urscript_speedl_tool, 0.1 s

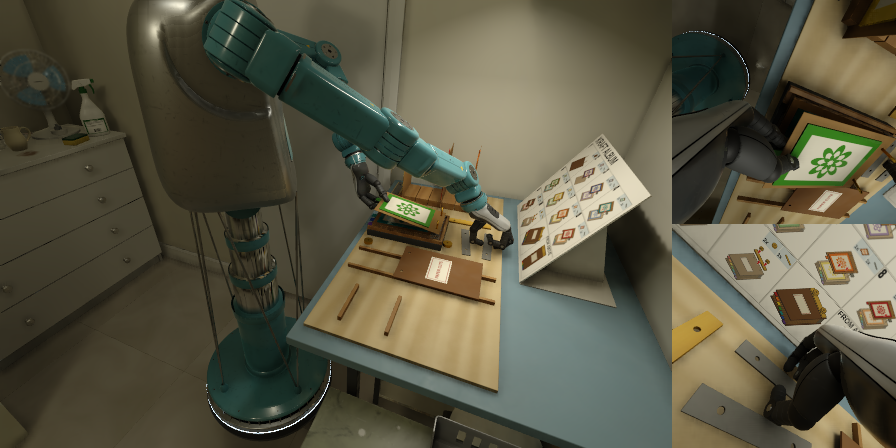R 409 535 745, 0 100 0, 91 0 -41, 12, tips 17 28 107, 17 66 108, 6 44 74. L 140 455 871, 64 26 -72, 25 -96 -12, 0, tips 16 -40 124, 21 -53 126, 7 -53 125. Base. Camera 540, 0 52 85, 100 1 0

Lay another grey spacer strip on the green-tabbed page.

speedl(in_tool([-0.003, -0.003, -0.001, 0.00, 0.00, 0.00]), a=5) # right
rq_move(240) # right
set_thumb([0.000, 0.000, 0.000]) # right
set_index([0.000, 0.000, 0.000]) # right
set_middle([0.000, 0.000, 0.000]) # right
speedl(in_tool([0.000, 0.000, 0.000, 0.00, 0.00, 0.00]), a=5) # left
rq_move(255) # left
set_thumb([-0.016, 0.106, 0.040]) # left
set_index([0.011, -0.082, 0.031]) # left
set_middle([0.012, -0.046, 0.021]) # left
set_base([0.000, 0.000, 0.00])
